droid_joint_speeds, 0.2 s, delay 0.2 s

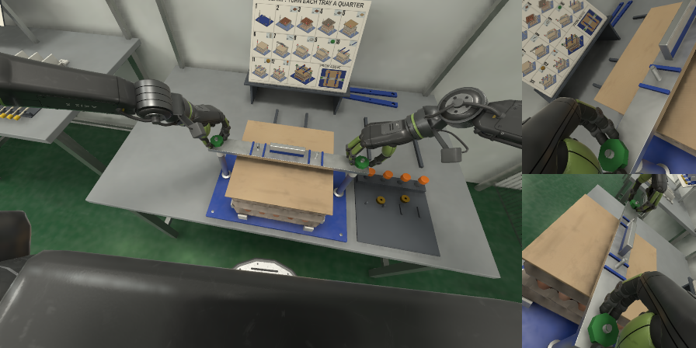R joints 100 63 -118 101 -54 48 118, 434 -241 945, -1 1 -100, 17 99 0, 35, tips 16 22 125, 24 71 126, 6 72 126, -10 43 56, -22 42 51. L joints 112 51 -135 115 -116 29 -136, 467 177 945, -1 1 -100, -81 58 1, 34, tips 15 -23 125, 24 -71 126, 7 -73 125, -10 -43 55, -22 -42 51. Torso joints 461. Base. Camera 89 5 1414, 50 5 -86, 10 -99 0

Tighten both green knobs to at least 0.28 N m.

[-0.21, -0.60, 0.22, -0.70, 0.08, 1.25, -1.62, 0.53, 0.000, 0.000, 0.000, 0.000, 0.000, 0.000, 0.000, 0.000, 0.000, 0.000, -0.006, 0.020, 0.002, -0.004, 0.011, -0.43, -0.45, 0.51, 0.13, -0.38, 1.74, 2.12, 0.54, 0.000, 0.000, 0.000, 0.000, 0.000, 0.000, 0.000, 0.010, 0.000, 0.000, 0.009, 0.019, 0.000, 0.002, 0.005, 0.005, 0.000, 0.000, 0.00]
